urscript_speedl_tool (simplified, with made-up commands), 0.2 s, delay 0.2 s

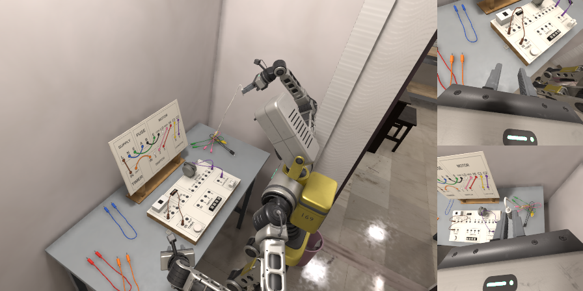R 214 641 1242, -64 74 20, 30 0 95, 11. L -46 941 520, -14 66 74, 98 0 18, 36. Base. Camera 1960, 8 63 77, 99 -12 0

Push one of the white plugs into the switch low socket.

right: speedl(in_tool([0.164, -0.091, 0.009, 0.00, 0.00, 0.00]), a=5)
right: rq_move(255)
left: speedl(in_tool([0.000, 0.000, 0.000, 0.00, 0.00, 0.00]), a=5)
left: rq_move(172)
set_base([0.000, 0.000, 0.00])
